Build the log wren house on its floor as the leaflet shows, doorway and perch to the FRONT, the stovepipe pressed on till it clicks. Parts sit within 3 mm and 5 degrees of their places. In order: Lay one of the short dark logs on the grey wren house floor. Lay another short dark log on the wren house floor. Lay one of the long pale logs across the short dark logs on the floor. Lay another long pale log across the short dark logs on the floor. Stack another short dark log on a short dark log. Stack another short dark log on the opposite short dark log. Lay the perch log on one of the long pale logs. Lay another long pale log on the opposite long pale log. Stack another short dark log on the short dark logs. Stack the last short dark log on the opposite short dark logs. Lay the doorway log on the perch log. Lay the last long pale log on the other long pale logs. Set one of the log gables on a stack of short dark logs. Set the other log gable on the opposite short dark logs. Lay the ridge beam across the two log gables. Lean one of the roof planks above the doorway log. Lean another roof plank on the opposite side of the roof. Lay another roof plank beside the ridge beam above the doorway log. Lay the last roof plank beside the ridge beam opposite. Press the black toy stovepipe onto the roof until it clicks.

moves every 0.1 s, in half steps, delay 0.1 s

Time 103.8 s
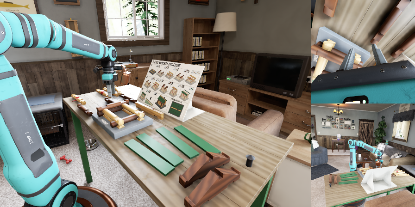C522 R433577482500600500511500599047

R485510549502544500500
R484512548502546500500
R485514548501544502500
R484518549501544502500
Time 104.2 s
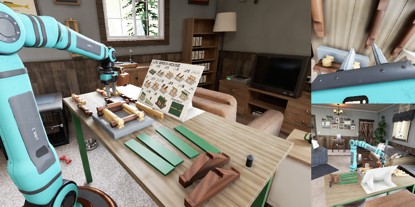C522 R430580492500600500542500591047

R485520549500544500500
R485522547500544500500
R485524543500540500500
R487526537501536502500
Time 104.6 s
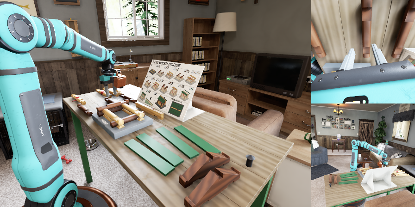C522 R428584500500600500562500578047

R491528526503526500500
R494528517503518500500
R497520509
R499510501500504500500
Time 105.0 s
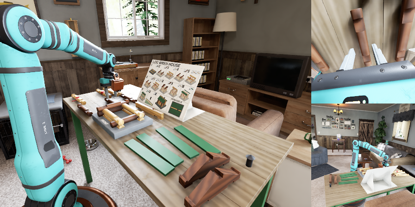C522 R426590505500600500574500567047

hold
R500500497
hold
hold
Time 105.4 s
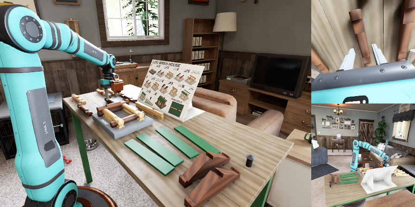C522 R426591505500600500575500566047

R500514497
R500530500
R500544500
R500542500
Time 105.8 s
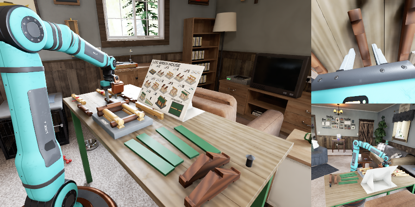C522 R426595506500600500575500566047

R500528497
R500512497
hold
hold
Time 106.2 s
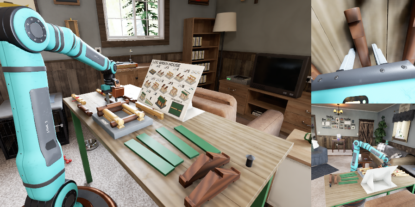C522 R426599506500600500575500566047

R500498497500500500479
hold
hold
hold
hold
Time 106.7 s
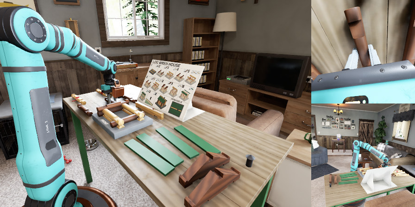C522 R427599506500600500575500566028

R500496497500500500497
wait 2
R500478497
R501456496
R505426486500494500500
R512408471500484500500
R524404449500472500500
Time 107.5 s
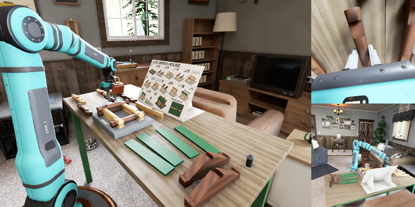C522 R427591504500600500573500568028

R534412430500462500500
R539430419500456500500
R539446415500454500500
R540460415500454500500
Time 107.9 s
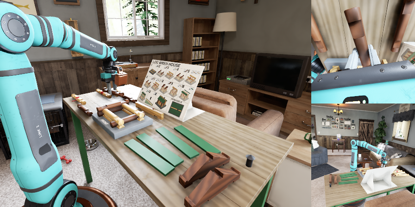C522 R433576492500600500555500583028

R541468417500454500500
R540476416500454500500
R540480416499454498500
R539484415499454498500
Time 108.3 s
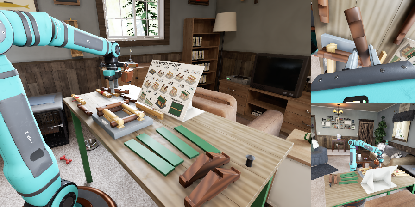C522 R440571477499600500529500596028

R540488415499454498500
R540492418500454500500
R539496417500454498500
R539500417500454498500
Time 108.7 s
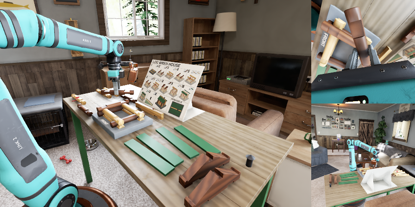C522 R448570462499600500500500600028

R539500416500454498500
R540504416500454500500
R538506416500454500500
R539512417499454498500
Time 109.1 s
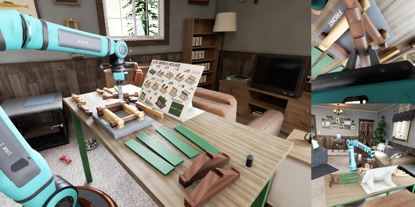C522 R455570447499600501471499596028

R539516418499456497500
R537520424499460497500
R532524433500464500500
R524526449500472500500
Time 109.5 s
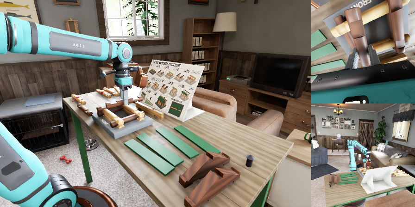C522 R462574433500600501446499584028

R517528464498480499500
R508524479498488499500
R501520488
hold
